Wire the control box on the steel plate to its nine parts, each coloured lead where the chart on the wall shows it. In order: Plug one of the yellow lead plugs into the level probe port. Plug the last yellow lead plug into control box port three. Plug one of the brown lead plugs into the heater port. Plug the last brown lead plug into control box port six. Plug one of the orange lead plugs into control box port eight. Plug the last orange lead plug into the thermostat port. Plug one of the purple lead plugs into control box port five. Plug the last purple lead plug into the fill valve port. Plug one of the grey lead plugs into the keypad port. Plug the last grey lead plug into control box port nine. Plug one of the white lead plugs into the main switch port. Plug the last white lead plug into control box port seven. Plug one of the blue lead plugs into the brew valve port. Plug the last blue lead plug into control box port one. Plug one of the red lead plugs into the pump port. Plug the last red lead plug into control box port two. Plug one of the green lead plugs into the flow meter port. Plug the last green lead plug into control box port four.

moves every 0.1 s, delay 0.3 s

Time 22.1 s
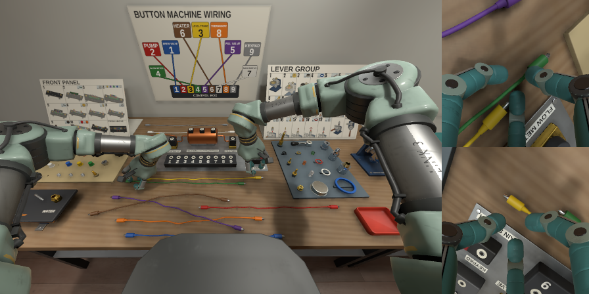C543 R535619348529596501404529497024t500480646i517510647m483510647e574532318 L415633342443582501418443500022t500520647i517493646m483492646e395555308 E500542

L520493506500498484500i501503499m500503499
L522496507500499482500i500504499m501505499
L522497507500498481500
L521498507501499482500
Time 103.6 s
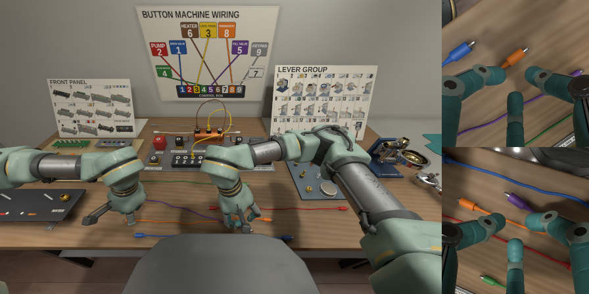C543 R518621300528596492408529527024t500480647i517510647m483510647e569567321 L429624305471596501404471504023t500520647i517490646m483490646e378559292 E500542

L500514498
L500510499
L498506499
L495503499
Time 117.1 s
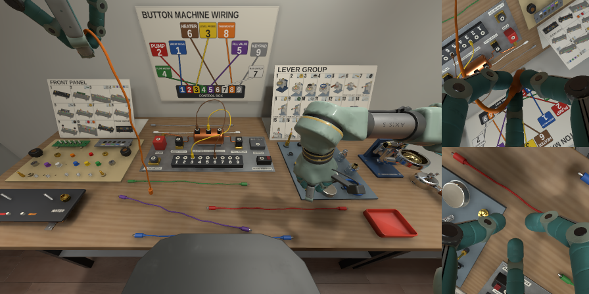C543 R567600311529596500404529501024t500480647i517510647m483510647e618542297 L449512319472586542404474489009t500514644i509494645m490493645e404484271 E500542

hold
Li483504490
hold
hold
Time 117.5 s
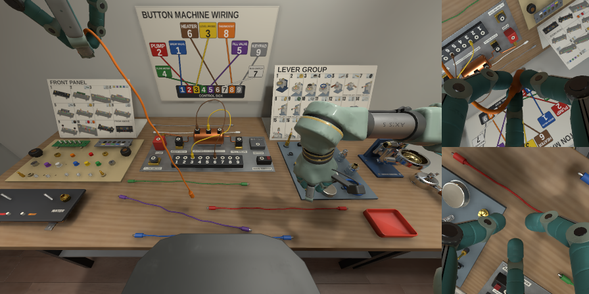C543 R567600311529596500404529501024t500480647i517510647m483510647e618542297 L449512319472586542404474489009t500514644i509494645m490493645e404484271 E500542

hold
hold
hold
hold
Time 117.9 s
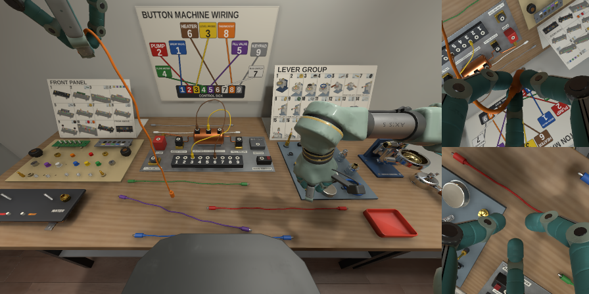C543 R567600311529596500404529501024t500480647i517510647m483510647e618542297 L449512319472586542404474489009t500514644i509493644m490493645e404484271 E500542

hold
Li484504491
hold
hold
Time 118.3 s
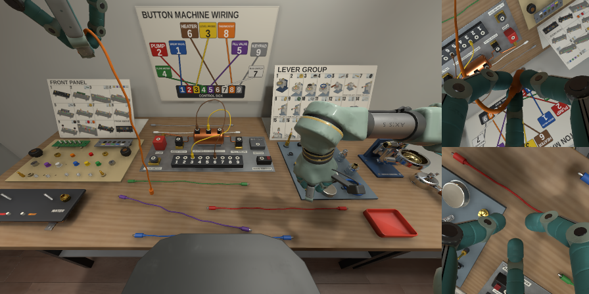C543 R567600311529596500404529501024t500480647i517510647m483510647e618542297 L449512319472586542404474489009t500514644i509493644m490493645e404484271 E500542

hold
hold
hold
hold
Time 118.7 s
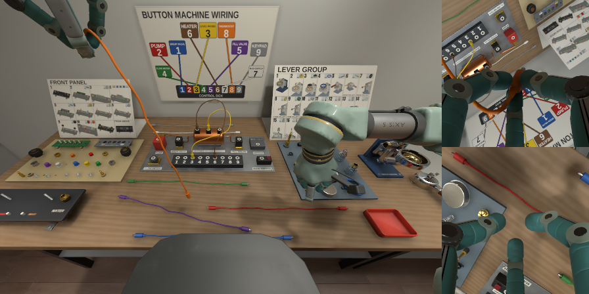C543 R567600311529596500404529501024t500480647i517510647m483510647e618542297 L449512319472586542404474489009t500514644i509493644m490493645e404484271 E500542

hold
hold
hold
hold
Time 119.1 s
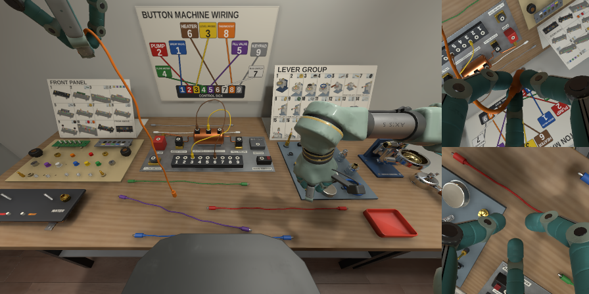C543 R567600311529596500404529501024t500480647i517510647m483510647e618542297 L449512319472586542404474489009t500514644i509493644m490493645e404484271 E500542

hold
hold
hold
hold
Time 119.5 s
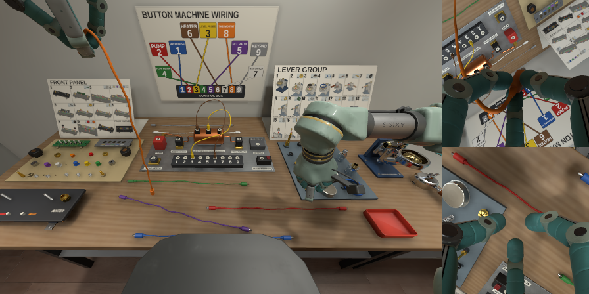C543 R567600311529596500404529501024t500480647i517510647m483510647e618542297 L449512319472586542404474489009t500514644i509493644m490493645e404484271 E500542

Lm515503492
hold
hold
hold
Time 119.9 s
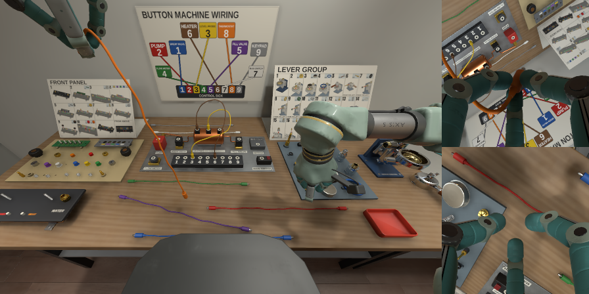C543 R567600311529596500404529501024t500480647i517510647m483510647e618542297 L449512319472586542404474489009t500514644i509493644m490493645e404484271 E500542

hold
hold
hold
hold
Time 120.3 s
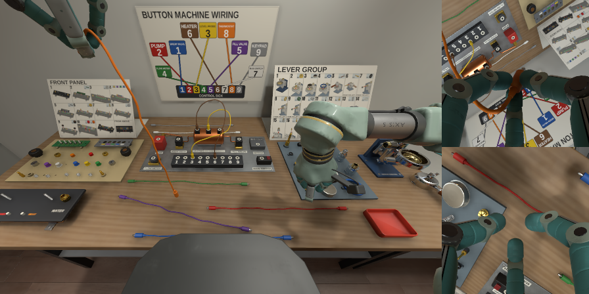C543 R567600311529596500404529501024t500480647i517510647m483510647e618542297 L449512319472586542404474489009t500514644i509493645m490493645e404484271 E500542

hold
hold
hold
hold
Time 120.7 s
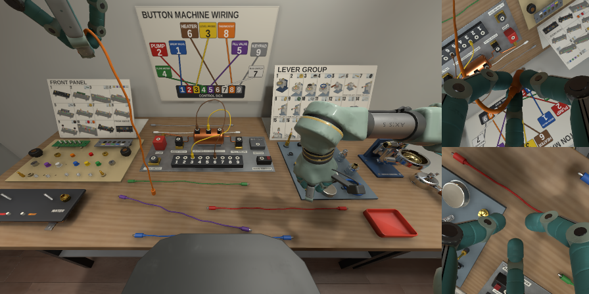C543 R567600311529596500404529501024t500480647i517510647m483510647e618542297 L449512319472586542404474489009t500514644i509493645m490493645e404484271 E500542

B500508500
B500523500
L496500499 B501537500
B501541501
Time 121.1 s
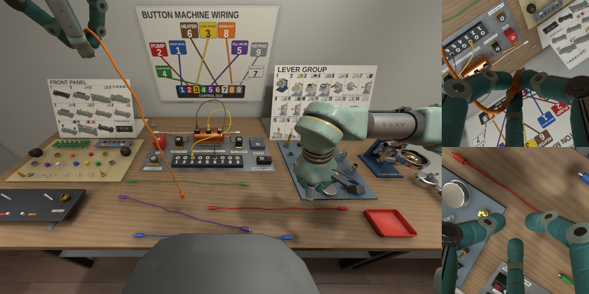C543 R567600311529596500404529501024t500480647i517510647m483510647e618542297 L449512319472586542404474489009t500514644i509493645m490493645e404484271 E500542

B501534501
B500519501
hold
hold
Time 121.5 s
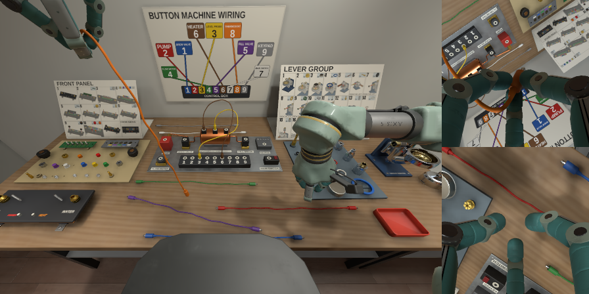C543 R566600311529596500404529501024t500480647i517510647m483510647e616542298 L448512319471586542404474489009t500514644i509493645m490493645e402485271 E500542

hold
hold
hold
hold
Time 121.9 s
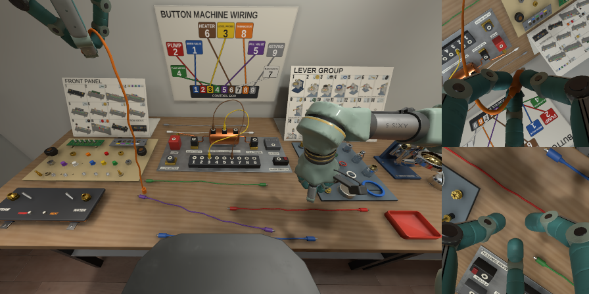C543 R568600311529596500404529501024t500480647i517510647m483510647e620542296 L450512319471586542404474489009t500514644i509493645m490493645e406484272 E500542

hold
hold
hold
hold
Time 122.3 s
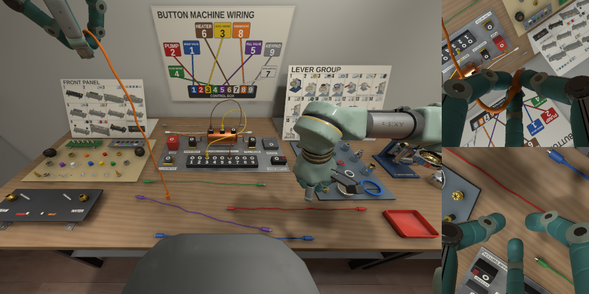C543 R567600311529596500404529501024t500480647i517510647m483510647e618542297 L448512320472586542404474489009t500514644i509493645m490493645e404484271 E500542

hold
hold
hold
hold
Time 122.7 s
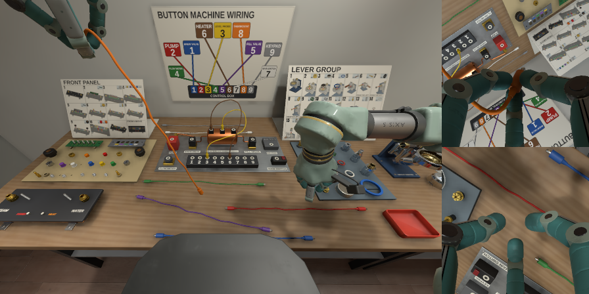C543 R567600311529596500404529501024t500480647i517510647m483510647e618542297 L449512319471586542404474489009t500514644i509493645m490493645e403484272 E500542

hold
hold
hold
hold
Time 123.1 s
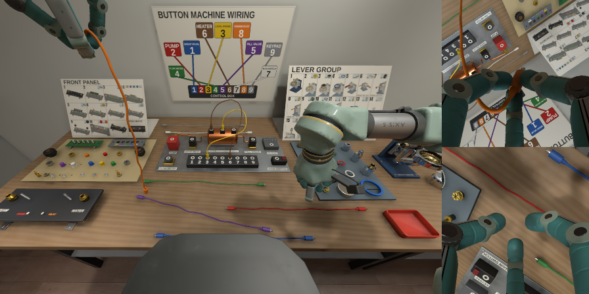C543 R567600311529596500404529501024t500480647i517510647m483510647e618542297 L449512319472586542404474489009t500514644i509493645m490493645e404484271 E500542

hold
hold
hold
hold
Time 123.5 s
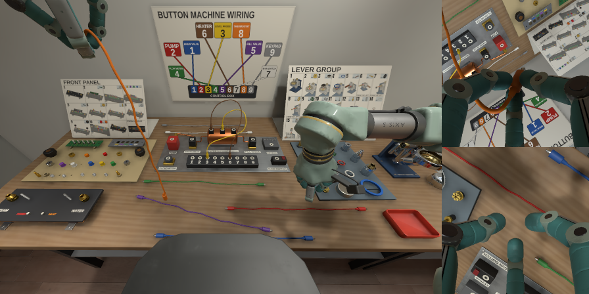C543 R567600311529596500404529501024t500480647i517510647m483510647e618542297 L449512319472586542404474489009t500514644i509493645m490493645e404484271 E500542

hold
hold
Lm515504493
hold
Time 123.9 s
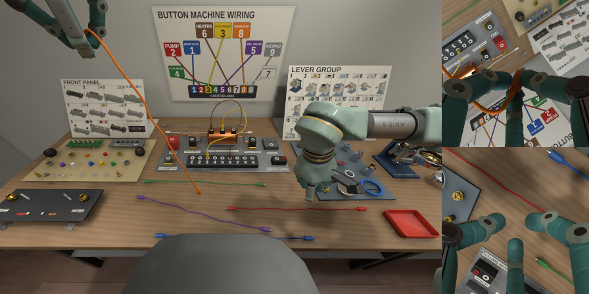C543 R567600311529596500404529501024t500480647i517510647m483510647e618542297 L449512319472586542404474489009t500514644i509493645m490493645e404484271 E500542

Li483504490
Lm516504492
hold
hold
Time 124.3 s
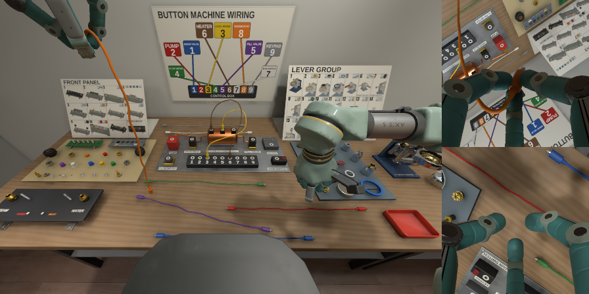C543 R567600311529596500404529501024t500480647i517510647m483510647e618542297 L449512319472586542404474489009t500514644i509493644m490493645e404484271 E500542

hold
hold
hold
hold
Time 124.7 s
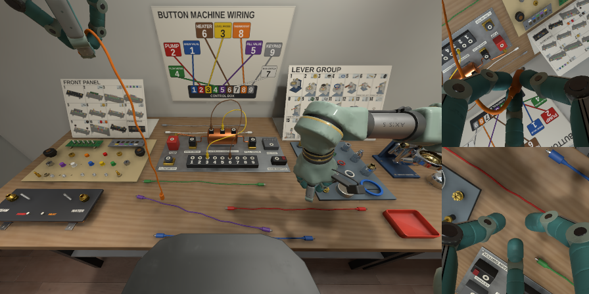C543 R567600311529596500404529501024t500480647i517510647m483510647e618542297 L449512319472586542404474489009t500514644i509493644m490493645e404484271 E500542

hold
hold
hold
Lm517504491
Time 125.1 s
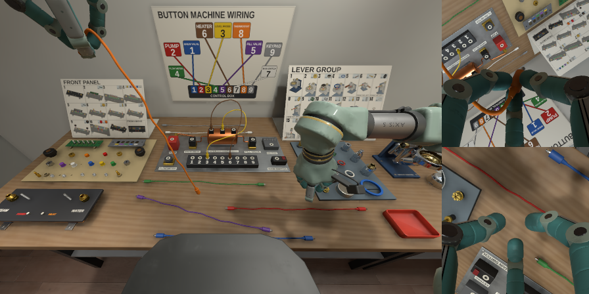C543 R567600311529596500404529501024t500480647i517510647m483510647e618542297 L449512319472586542404474489009t500513644i509493644m490493645e404484271 E500542

hold
hold
Li484504491
hold
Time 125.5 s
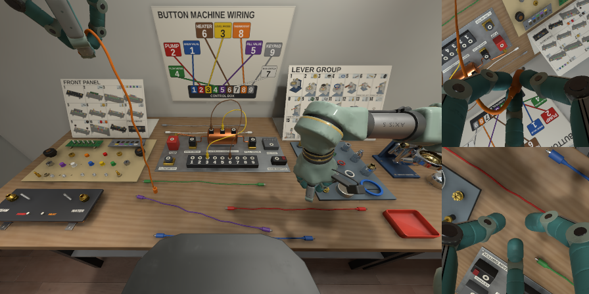C543 R567600311529596500404529501024t500480647i517510647m483510647e618542297 L449512319472586542404474489009t500513644i509493644m490493645e404484271 E500542

hold
hold
hold
hold
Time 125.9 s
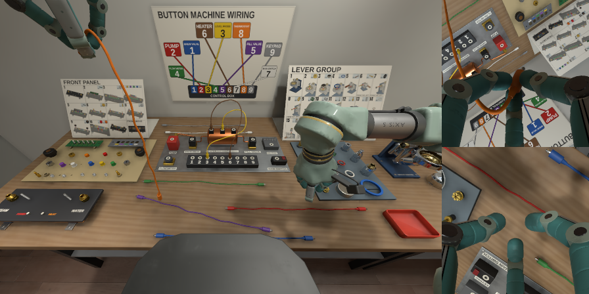C543 R567600311529596500404529501024t500480647i517510647m483510647e618542297 L449512319472586542404474489009t500513644i509493645m490493645e404484271 E500542

hold
hold
hold
hold
